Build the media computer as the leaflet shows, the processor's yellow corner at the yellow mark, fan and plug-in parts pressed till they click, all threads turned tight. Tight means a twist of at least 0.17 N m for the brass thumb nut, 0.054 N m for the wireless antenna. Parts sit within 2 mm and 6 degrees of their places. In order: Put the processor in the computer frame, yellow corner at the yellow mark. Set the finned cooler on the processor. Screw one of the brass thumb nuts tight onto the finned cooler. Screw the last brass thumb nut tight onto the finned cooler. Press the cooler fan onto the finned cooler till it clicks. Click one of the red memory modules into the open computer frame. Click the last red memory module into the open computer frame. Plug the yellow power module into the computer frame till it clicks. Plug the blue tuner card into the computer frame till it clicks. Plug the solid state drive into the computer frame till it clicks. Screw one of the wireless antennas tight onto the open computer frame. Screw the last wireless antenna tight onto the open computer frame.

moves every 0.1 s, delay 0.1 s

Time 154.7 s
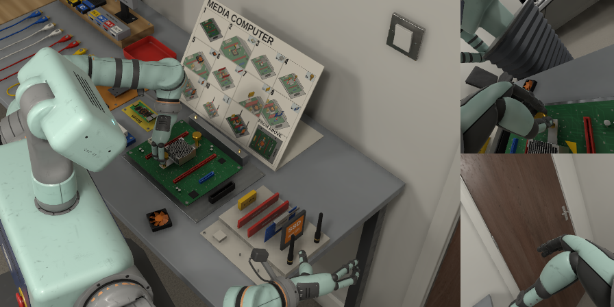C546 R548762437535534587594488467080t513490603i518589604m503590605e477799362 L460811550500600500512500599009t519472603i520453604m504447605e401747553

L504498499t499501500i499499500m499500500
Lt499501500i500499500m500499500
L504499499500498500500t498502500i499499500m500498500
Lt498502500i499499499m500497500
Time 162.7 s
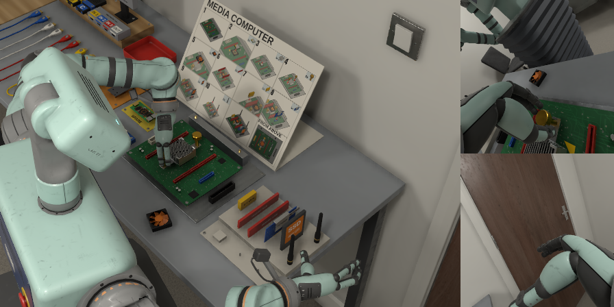C546 R548763437535534587594489467080t513490603i518589604m503590605e476799362 L462811550499600500480499598033t514484605i518438605m503438605e395745552

L500498499500473499500t499494500i500506500m500505500
L500499499500490499500t499494500m500505500
Lt500495500i500506500m500505500
L501498499500499500500t500495500i500506500m500505500
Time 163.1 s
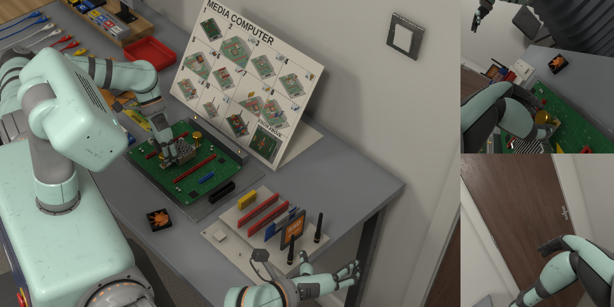C546 R548762437535534587594488467080t513490603i518589604m503590605e477799362 L461811550500600500443499582025t513479605i518441606m503442605e386742551

Lt500500499i500506500m500505500
L499498498500499500500i500501500m500505500
Lt500500499m500506499
L500498499500499500500t500494499i499506498m500502499
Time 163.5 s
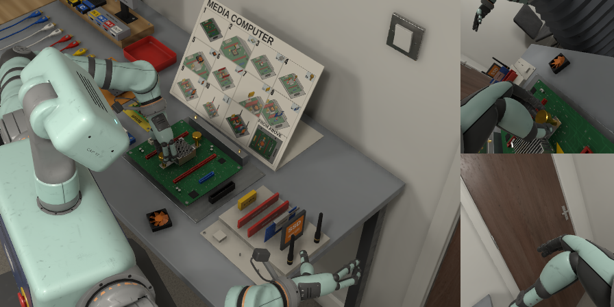C546 R548763437535534587594489467080t513490603i518589604m503590605e477799362 L461811550500600500441500581019t513478605i518446606m503448606e386742550

L500498500500498500500t501484496i499512496m501504498
L499498500500501500500t502479494i499515495m501505497
L499498499500514500500m501506497
L500499499500527500500i499515495
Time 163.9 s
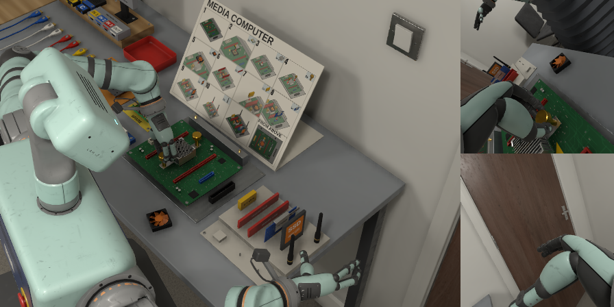C546 R548763437535534587594489467080t513490603i518589604m503590605e477799362 L461811550500600500440500580016t513477604i518447606m503448605e386742550

L500499499500532500500t501481493
L500498498501533500500t499479493i500517494
L499499498501534500500t497477491i500519492m500506497
L499499498500532500500t495475490i499521492m500506497
